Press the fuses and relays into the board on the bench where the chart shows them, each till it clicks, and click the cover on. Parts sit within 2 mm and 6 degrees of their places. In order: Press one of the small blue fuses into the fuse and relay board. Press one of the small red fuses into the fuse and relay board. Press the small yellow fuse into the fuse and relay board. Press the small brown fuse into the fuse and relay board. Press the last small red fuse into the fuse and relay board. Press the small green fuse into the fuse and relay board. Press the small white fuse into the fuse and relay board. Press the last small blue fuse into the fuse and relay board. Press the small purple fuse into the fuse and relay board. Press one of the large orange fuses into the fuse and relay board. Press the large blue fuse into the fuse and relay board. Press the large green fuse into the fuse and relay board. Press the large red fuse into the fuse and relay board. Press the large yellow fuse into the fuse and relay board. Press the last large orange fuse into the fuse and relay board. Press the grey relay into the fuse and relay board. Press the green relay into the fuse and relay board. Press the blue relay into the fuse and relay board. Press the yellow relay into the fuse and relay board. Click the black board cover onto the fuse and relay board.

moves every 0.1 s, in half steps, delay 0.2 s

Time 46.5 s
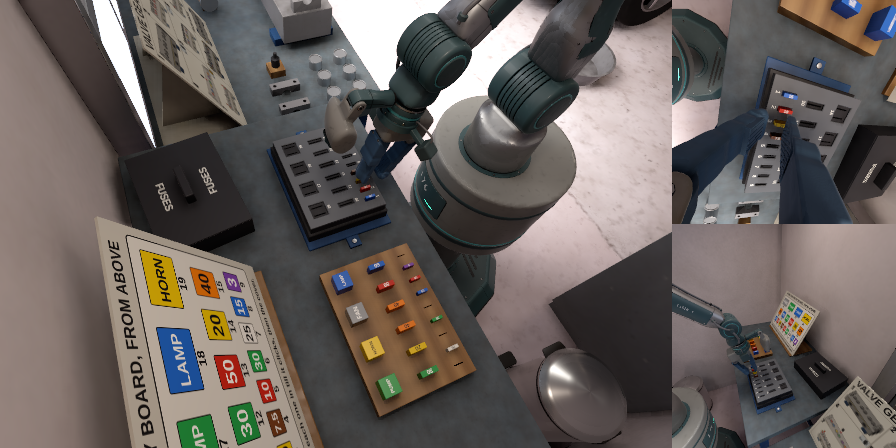C561 R523648351475596490411473463021e604532398

R539498410
R538498409
R538498409
R537498411
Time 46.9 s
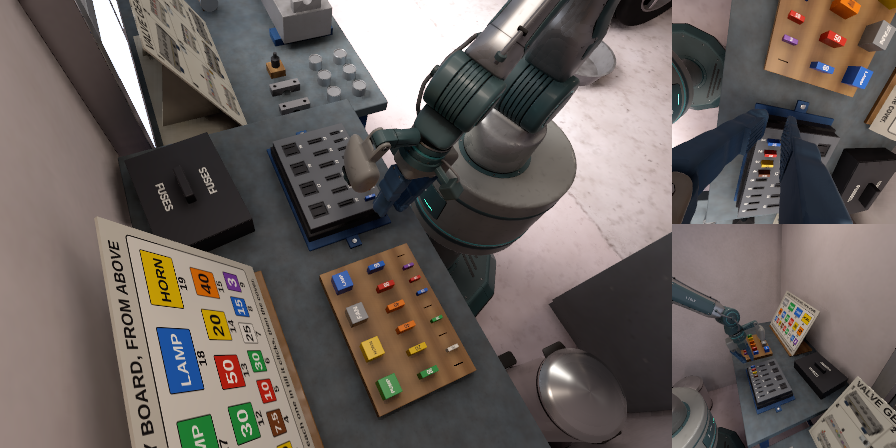C561 R531648332475596490411473463021e601532393

R533502421
R529508434
R521516451
R517520466
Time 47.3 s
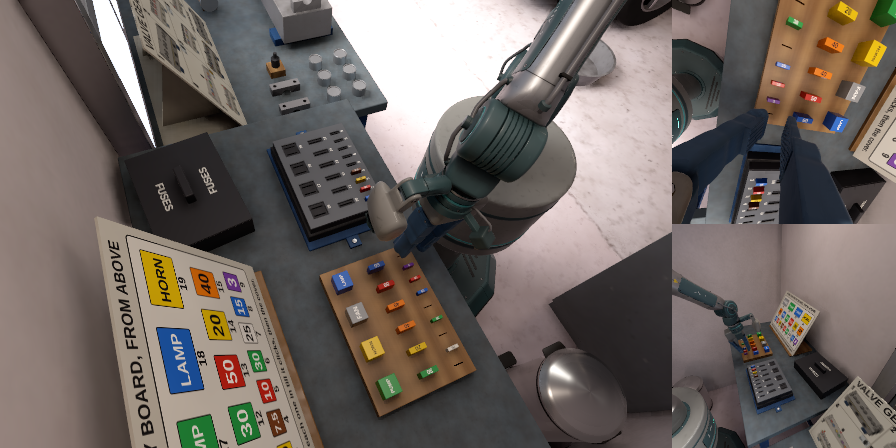C561 R538649315475596490411473463021e597533385

R510520481
R505518493
R502514498
R502508502
